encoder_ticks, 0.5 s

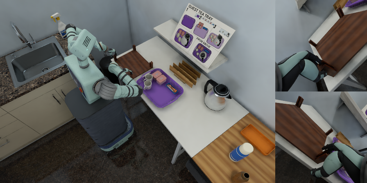R joints 52 12 -72 115 79 -158 166, 343 35 62, 0 0 -100, 98 -19 0, 69, tips 13 10 105, 19 95 102, -1 88 104. L joints 50 92 -78 133 37 -53 98, 388 318 64, 0 0 -100, -100 6 0, 8, tips 11 -29 103, 18 -54 106, 3 -47 103. Torso joints 262. Base. Camera -117 -916 1318, 29 49 -83, 80 -60 -8
2639,2186,1232,3357,2946,252,3941,69,13,10,105,19,95,102,-1,88,104,2613,3095,1157,3556,2471,1441,3163,8,11,-29,103,18,-54,106,3,-47,103,262,0,0,2048

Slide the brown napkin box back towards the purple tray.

2642,2185,1230,3359,2943,257,3934,57,12,10,105,20,107,95,5,73,105,2614,3092,1157,3558,2474,1437,3162,0,13,-52,92,17,-33,97,4,-43,101,262,0,0,2048
